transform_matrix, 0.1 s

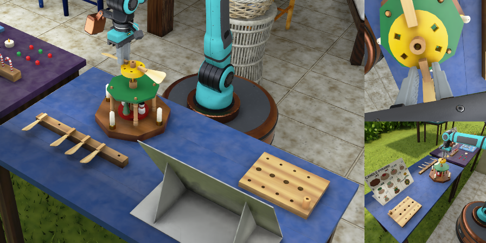R 698 -40 242, 0 -1 -100, 100 -3 0, 22. Camera 1942 958 1230, -67 -40 -62, -54 84 5
matrix: 0.028 1.000 0.003 0.698 1.000 -0.028 -0.011 -0.040 -0.011 0.003 -1.000 0.242; gripper: 0.022

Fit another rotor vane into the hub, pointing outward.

matrix: -0.020 1.000 0.002 0.706 1.000 0.020 -0.011 -0.038 -0.011 0.002 -1.000 0.267
